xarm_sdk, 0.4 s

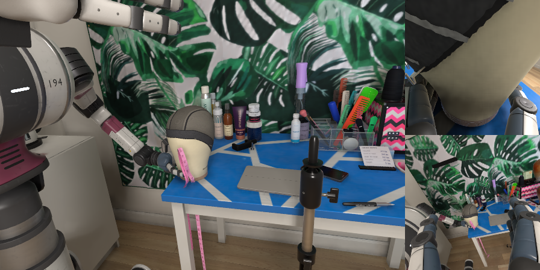R 460 -79 536, -3 100 -7, 98 1 -21, 126, tips 0 -75 145, 23 74 147, 0 74 147, -23 74 147. L 307 482 35, 98 -17 -8, -17 -99 0, 118, tips 0 67 146, 23 -75 146, 0 -69 147, -23 -64 147. Camera 637 -337 475, -29 89 -34, 96 28 -9
right.set_servo_cartesian([460.4, -79.3, 536.2, -108.0, -76.9, 19.1])
right.set_gripper_position(850)
right.move_thumb(0.0, -75.3, 145.1)
right.move_index(23.0, 73.6, 146.7)
right.move_middle(0.0, 73.6, 146.7)
right.move_ring(-23.0, 73.6, 146.7)
left.set_servo_cartesian([307.3, 482.4, 35.1, 178.4, -85.7, -8.3])
left.set_gripper_position(796)
left.move_thumb(0.0, 67.2, 146.2)
left.move_index(23.0, -74.5, 145.6)
left.move_middle(0.0, -68.6, 147.4)
left.move_ring(-23.0, -63.6, 147.1)

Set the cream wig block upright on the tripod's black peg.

right.set_servo_cartesian([460.5, -79.5, 536.2, -107.9, -76.9, 18.9])
left.set_servo_cartesian([309.0, 506.9, 39.3, 178.4, -85.6, -8.0])
left.set_gripper_position(698)
left.move_thumb(0.0, 37.7, 149.0)
left.move_index(23.0, -63.5, 150.1)
left.move_middle(0.0, -53.1, 150.6)
left.move_ring(-23.0, -46.9, 149.1)
